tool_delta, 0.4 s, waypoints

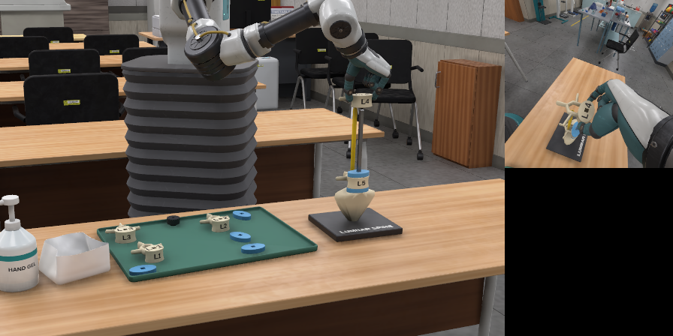R 250 254 1575, -10 93 36, 95 -2 32, 30, tips 15 16 124, 15 76 125, 6 45 63, -10 43 56, -22 42 51. Base. Camera 575, 0 26 97, 100 -1 0

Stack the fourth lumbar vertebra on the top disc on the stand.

R494499515500500500485t502513498i501488498m500500500r500500500l500500500 B500500500
